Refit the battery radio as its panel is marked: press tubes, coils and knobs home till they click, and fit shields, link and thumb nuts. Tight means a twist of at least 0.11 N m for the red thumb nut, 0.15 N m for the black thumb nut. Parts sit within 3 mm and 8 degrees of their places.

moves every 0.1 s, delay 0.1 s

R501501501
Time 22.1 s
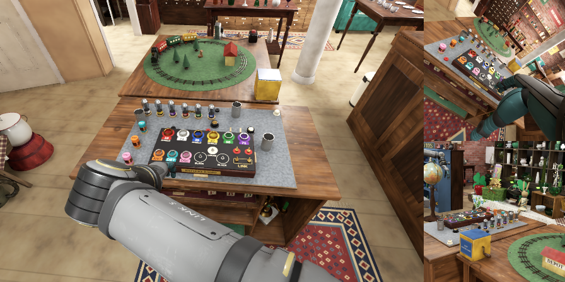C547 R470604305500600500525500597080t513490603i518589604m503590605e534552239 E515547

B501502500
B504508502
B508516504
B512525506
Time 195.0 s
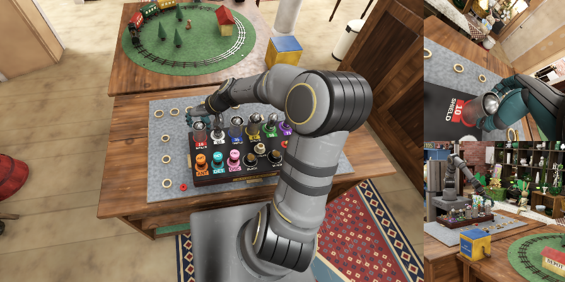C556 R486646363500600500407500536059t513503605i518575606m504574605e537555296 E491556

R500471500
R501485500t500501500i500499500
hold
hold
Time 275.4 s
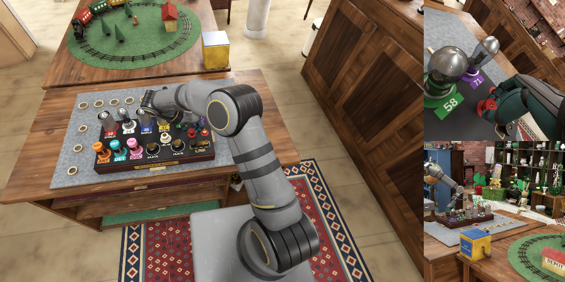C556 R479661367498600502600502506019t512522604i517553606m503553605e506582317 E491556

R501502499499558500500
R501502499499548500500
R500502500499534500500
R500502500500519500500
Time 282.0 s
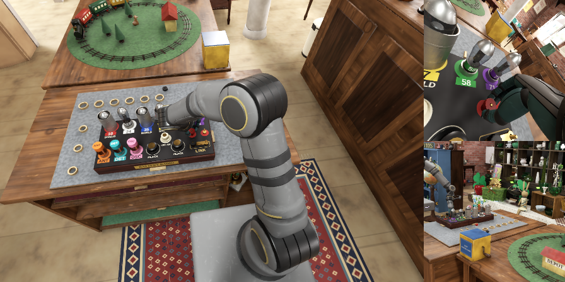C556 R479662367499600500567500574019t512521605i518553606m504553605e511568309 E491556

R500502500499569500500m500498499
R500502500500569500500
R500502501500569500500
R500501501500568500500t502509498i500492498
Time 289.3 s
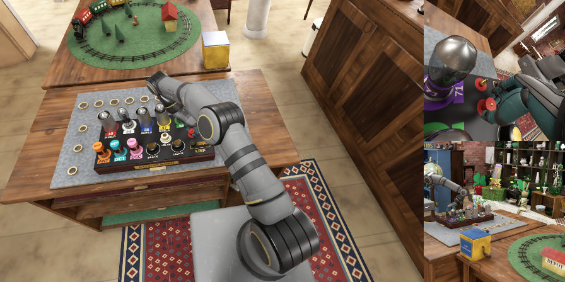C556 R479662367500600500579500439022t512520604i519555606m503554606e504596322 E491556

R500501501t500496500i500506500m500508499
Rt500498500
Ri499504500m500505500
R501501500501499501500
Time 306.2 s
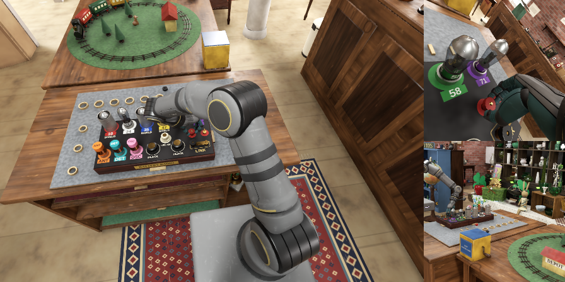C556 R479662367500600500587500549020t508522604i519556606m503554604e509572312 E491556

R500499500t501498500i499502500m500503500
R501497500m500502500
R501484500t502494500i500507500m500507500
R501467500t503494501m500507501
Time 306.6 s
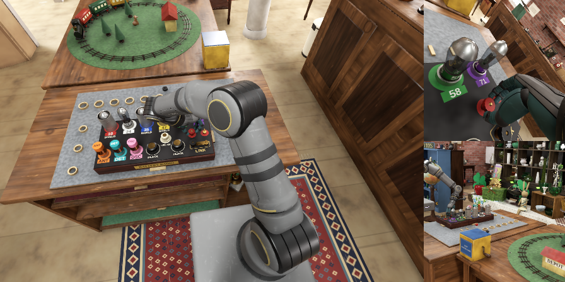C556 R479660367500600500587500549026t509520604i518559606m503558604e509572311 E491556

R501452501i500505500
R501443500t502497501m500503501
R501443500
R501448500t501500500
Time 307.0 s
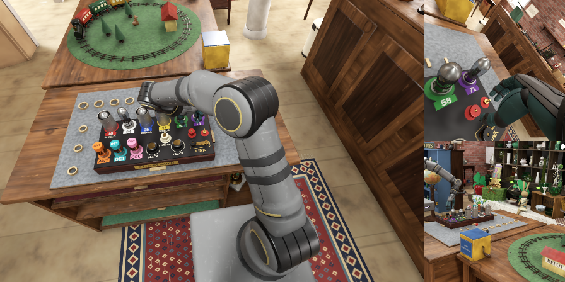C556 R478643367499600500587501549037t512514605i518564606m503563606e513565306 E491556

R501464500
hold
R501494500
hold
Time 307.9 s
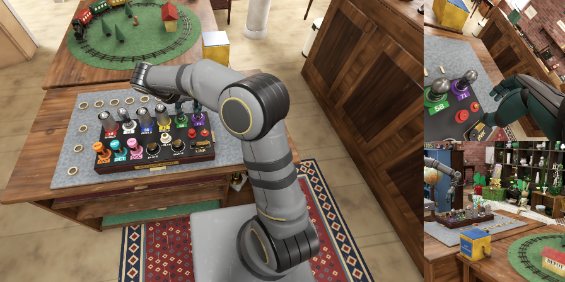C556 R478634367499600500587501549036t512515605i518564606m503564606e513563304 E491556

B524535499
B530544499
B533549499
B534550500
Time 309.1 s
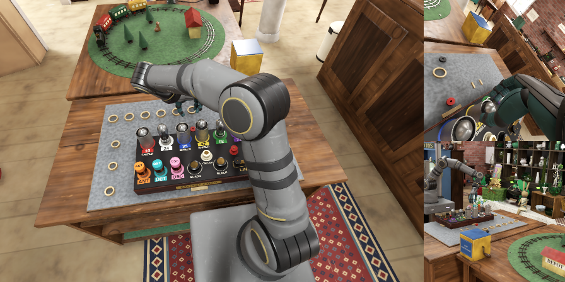C556 R479634367500600500587501549036t512515605i518564606m503564606e514563304 E491556

hold
hold
hold
R501515512500505500500
R500529524500510500500
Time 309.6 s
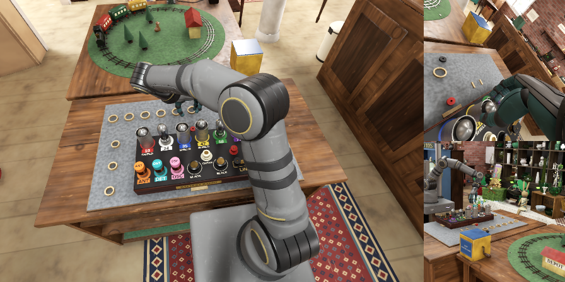C556 R478634367500600500588500548036t512515605i518564606m503564606e514563305 E491556

R500545534500515500500
R500553535500517500500
R501559531501518500500
R500561525501518500500
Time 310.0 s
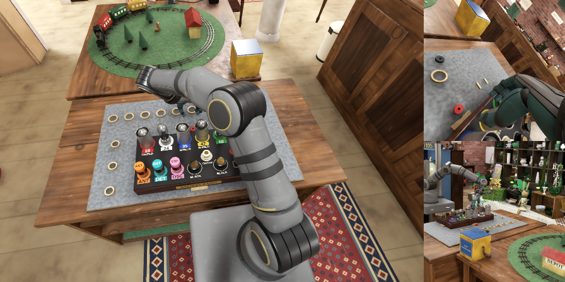C556 R478650378500600499595500532036t512515605i518564606m503564606e507578315 E491556

R500558516501516500500
R501549509501513500500
R501533504501508500500
hold
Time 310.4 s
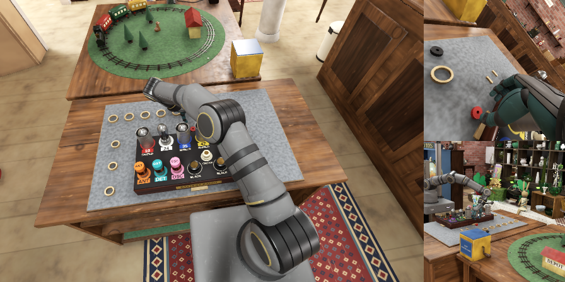C556 R478666382500600500599500516036t512515605i518564606m503564606e502594321 E491556

hold
hold
hold
R501505497
R501509494499501501500
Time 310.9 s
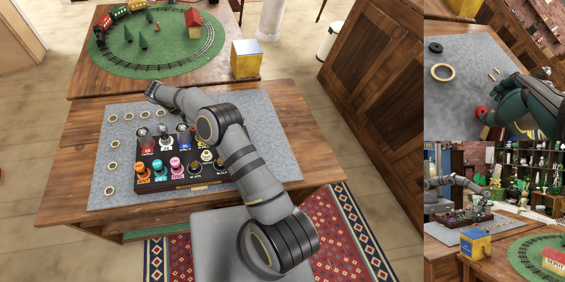C556 R478668382500600500599500515036t512515605i518564606m503564606e502595321 E491556

R500517494
R500522497t501504500i500496500m501496500
R500523499500500500500t501506500i500494500m501494500
R501519500i500494500
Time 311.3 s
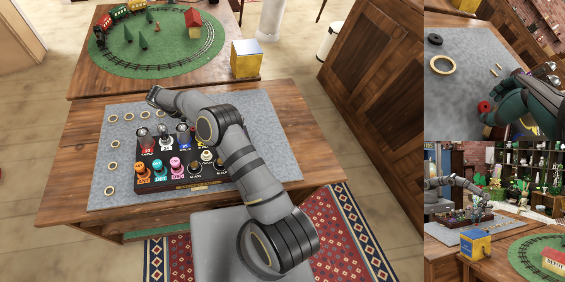C556 R478674381499600499599501514030t513518605i518560606m504560606e502598321 E491556

R501513500t500505500i500494500m500494500
Rt500505500i500494500m500494500
Rt500505500i500494500m500494500
Rt500501499i500498499m500499499
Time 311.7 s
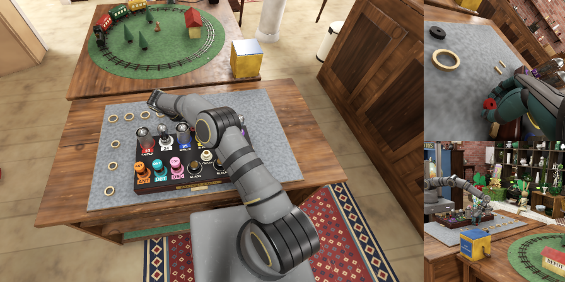C556 R478677381500600500599500514020t513521605i518555606m504554606e501599322 E491556

Rt500505499i499496499m500499499
Rt501510497i499494498m500498498
Rt501511497m500497499
R501498500500499500500i500493498m500496499
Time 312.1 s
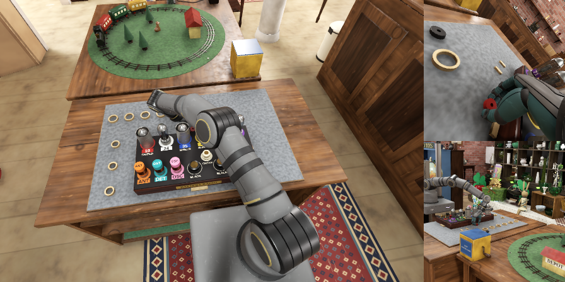C556 R478677381500600500599500514019t513522604i518554606m504554605e501599322 E491556

R501484500500494500500
R501467499500488500500
R500450497500482500500t500510498
R501439496500479500500
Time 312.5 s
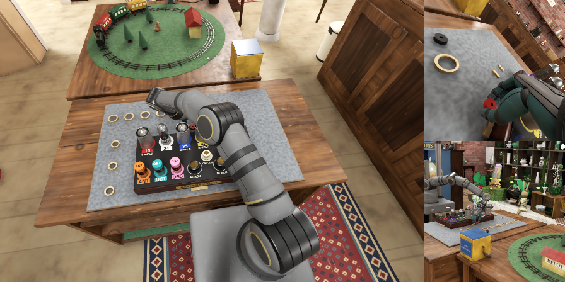C556 R478668380500600500597500525019t513523604i518554606m503554605e504591320 E491556

R501434493500477500500
R501433491500476500500e520444472
R500433487500476500500
R500437485500476500500
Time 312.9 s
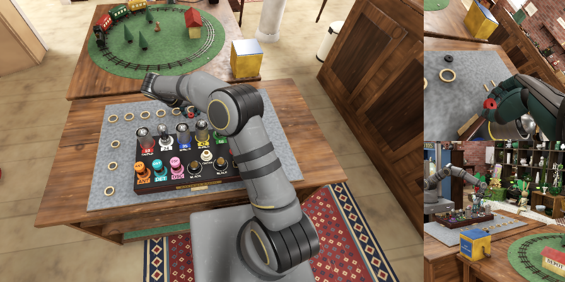C556 R478646378500600500587500550019t513523604i518554606m503554605e510572312 E491556

R500452484500478500500
R501471485500480499500
R501488489499486499500
hold
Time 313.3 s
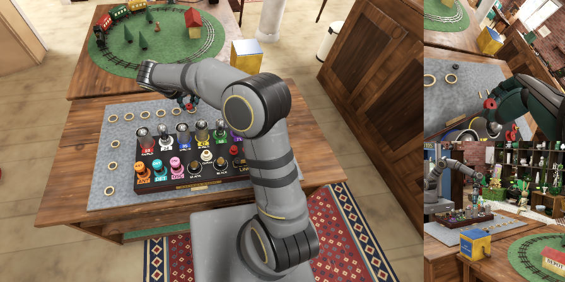C556 R478633373500600500573500568019t513523604i518554606m503554605e516562304 E491556

hold
R500501500
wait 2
B498497500
B494489500
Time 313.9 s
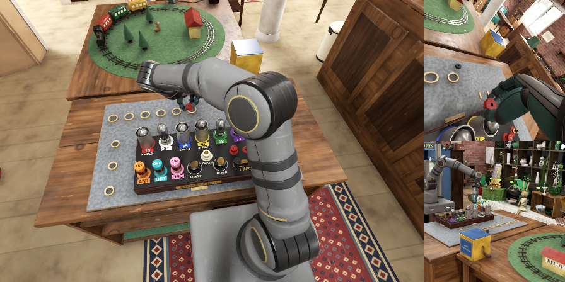C556 R478633372500600499571500570019t513523604i518554606m503554605e517561303 E491556

B488476500
B482464499
B477454499
B473447499
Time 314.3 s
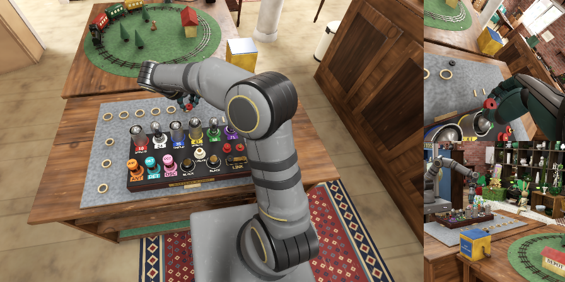C556 R478633372500600499571500570019t513523604i518554606m503554605e520561302 E491556

B471443499
B471443499
B473446499
B476452500
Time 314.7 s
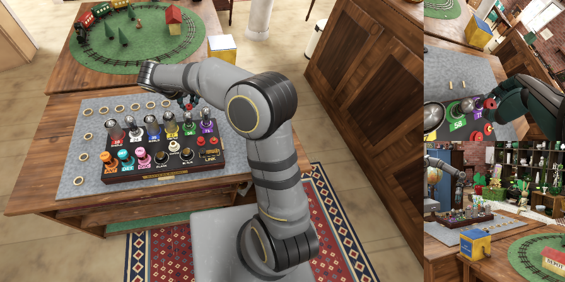C556 R478633372500600499571500570019t513523604i518554606m503554605e519562303 E491556

B480461500
B486472500
B492484499
hold
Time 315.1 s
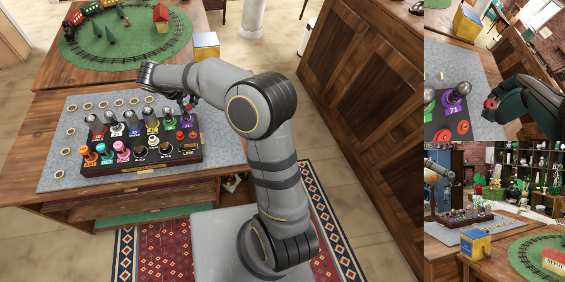C556 R477633373500600499571500570019t513523604i518554606m503554605e516562304 E491556

hold
hold
hold
hold
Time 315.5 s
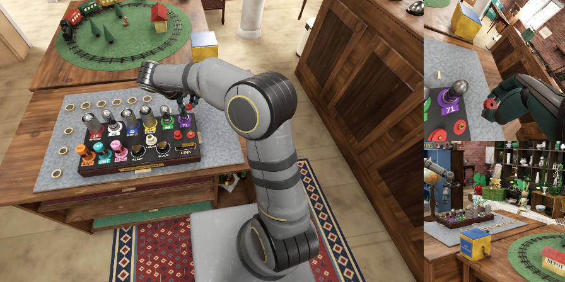C556 R478633372500600499571500570019t513523604i518554606m503554605e517561303 E491556

R500509494500494500500
R499519488500489500500
R499530485500483500500
R500536486500481501500
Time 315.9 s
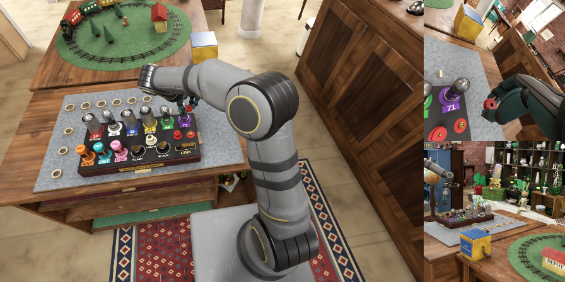C556 R477637370500600499566500575019t513523604i518554606m503554605e517560302 E491556

R500539491500479501500
R501540494500479501500
R500538496500481500500
R501533497500484500500
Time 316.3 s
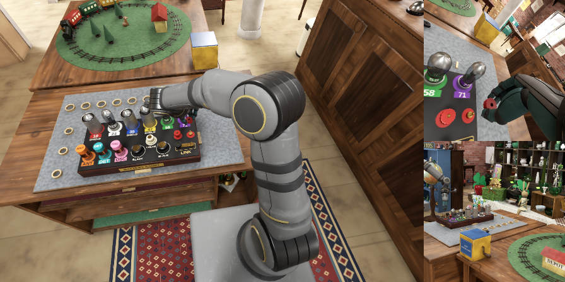C556 R477649367500600500547500588019t513523604i518554606m503554605e518560302 E491556

R500522499500489501500
hold
hold
R501502500500500500500
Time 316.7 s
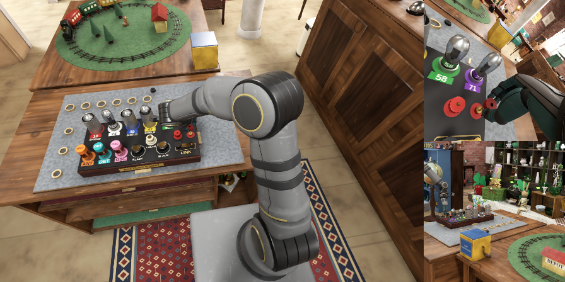C556 R477655367500600500536500593019t513523604i518554606m503554605e518561303 E491556

hold
R501501500
R501502500t501511497i499492497
R501504500
R500508500i499492498
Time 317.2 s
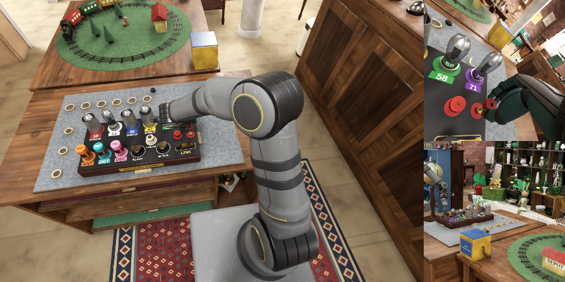C556 R477656367500600500536500593019t513522604i518554605m503554605e518561303 E491556

R500512500
R500514500
R500513500
R501511500
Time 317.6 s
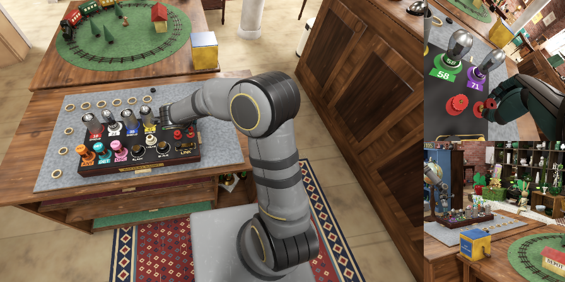C556 R477659367500600500536500593019t513523604i518554606m503554605e517562305 E491556

R501509500
R501507500500505500500
R501504500500515500500
R501502501500531500500
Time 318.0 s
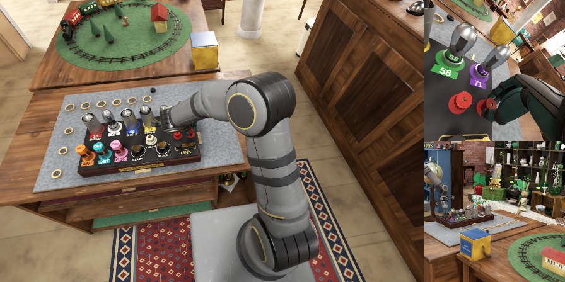C556 R477661367500600500539500592019t513523604i518554606m503554605e516564306 E491556

R502502501500546500500t500510498i500492498
R502502501500558500500t500511497i500492497
R502502500500563500500
R502502500499565500500
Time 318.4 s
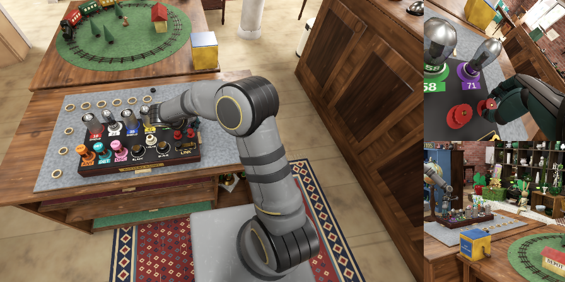C556 R477661367499600500579500561019t512522605i518553605m503554605e509572312 E491556

R502502499499566500500i499494498
R502502499499566500500
R502502499500566500500
R501502499500560500500
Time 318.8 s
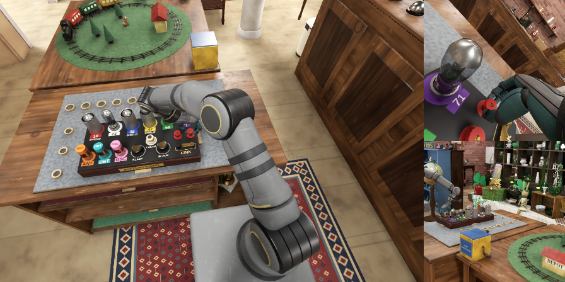C556 R478662367499600500600501491019t512522604i518553605m503554605e504586318 E491556

R501502499500550500500
R501502499499535500500
R501502500499520500500
hold
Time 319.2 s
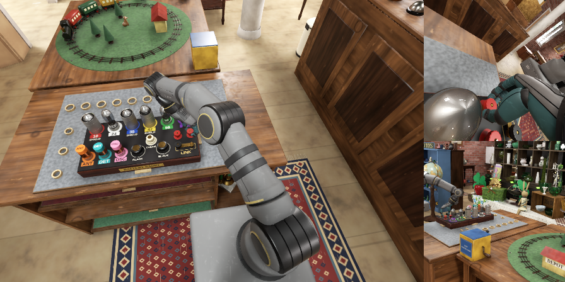C556 R478662366500600500581500441019t512522604i518553605m503554605e503596322 E491556

hold
hold
hold
R501501500501499500500t501506499i500497499m500498499
Rt501500500i500499500m500499500
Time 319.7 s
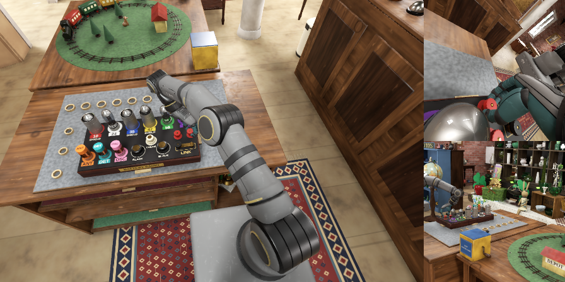C556 R478662366500600500578500438019t512522604i518553605m503554605e503597322 E491556

R501501500500498500500t500499500i500501500m500501500
R500501500500496500500t500499500i500502500m500502500
R500501500500487500500t500498500i500503500m500503500
R500501500500476500500t500498500i500503500m500503500
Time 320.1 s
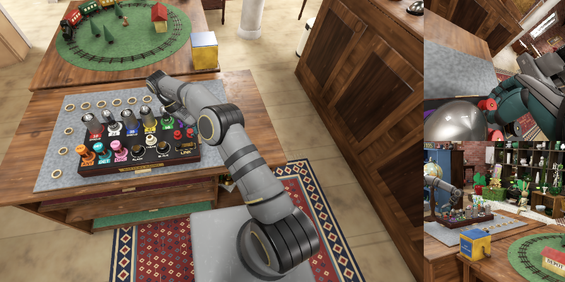C556 R478662366500600500581500442023t512520605i518556605m503556605e503596321 E491556

R501500500500459500500t500496500i500506500m500506500
R501500500500444500500t500498500
R500500500500435500500
R500500500500431500500
